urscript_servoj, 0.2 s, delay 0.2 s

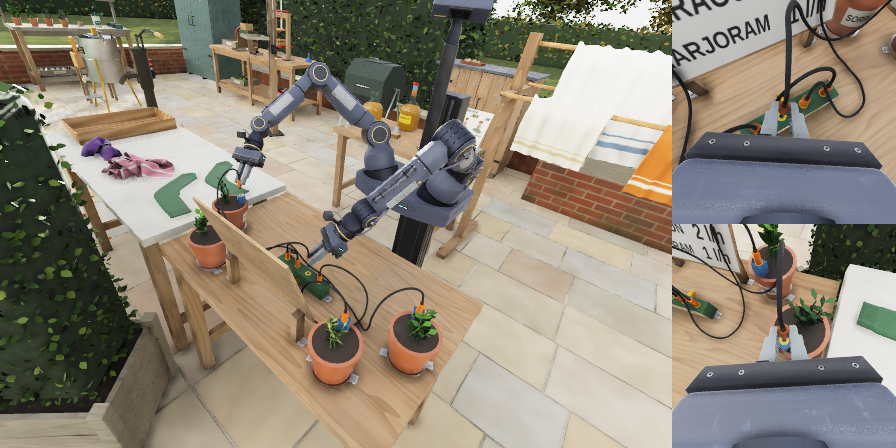R joints 38 38 17 81 20 27 -74, 637 -390 202, 66 27 -70, 39 -92 1, 15. L joints -4 60 6 82 -15 1 -22, 674 29 110, 59 -40 -70, -56 -83 -1, 15. Torso joints 531. Base. Camera 1210 541 759, -64 -51 -57, -66 74 8
servoj([0.6626, 0.6698, 0.2932, 1.4093, 0.3439, 0.4639, -1.2854]) # right
rq_move(221) # right
servoj([-0.0624, 1.0531, 0.0978, 1.4335, -0.2557, 0.0112, -0.3797]) # left
rq_move(221) # left
set_torso([0.531])
set_base([0.000, 0.000, 0.0000])

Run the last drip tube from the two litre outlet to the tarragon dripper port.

servoj([0.6678, 0.6749, 0.2985, 1.4087, 0.3465, 0.4634, -1.2911]) # right
rq_move(255) # right
servoj([-0.0627, 1.0571, 0.0963, 1.4319, -0.2567, 0.0090, -0.3797]) # left
rq_move(254) # left
set_base([0.000, 0.000, 0.0001])
